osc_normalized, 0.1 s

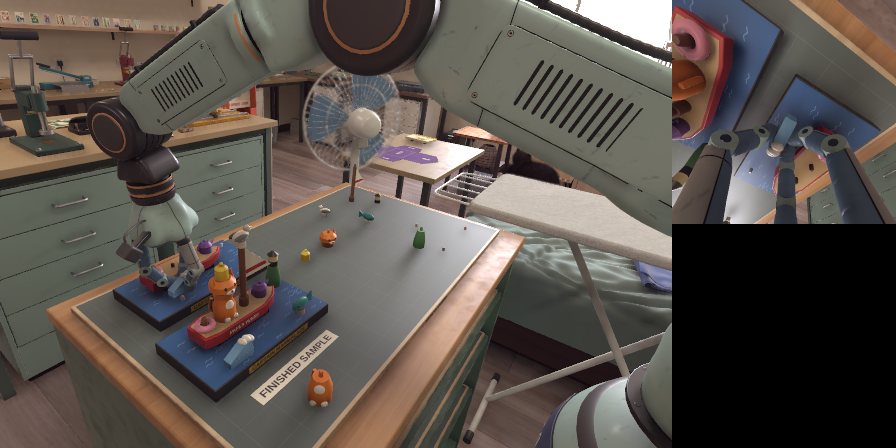R 628 119 64, -5 -13 -99, 100 5 -5, 7, tips 0 -17 146, 6 7 143, -5 7 143. Base. Camera 136 399 433, 52 -73 -44, -80 -60 6

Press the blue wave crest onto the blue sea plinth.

[-0.002, 0.003, -0.001, 0.011, 0.002, -0.010, 0.79, 0.000, 0.000, 0.000, 0.000, 0.000, 0.000, 0.000, 0.000, 0.000, 0.000, 0.000, 0.000]
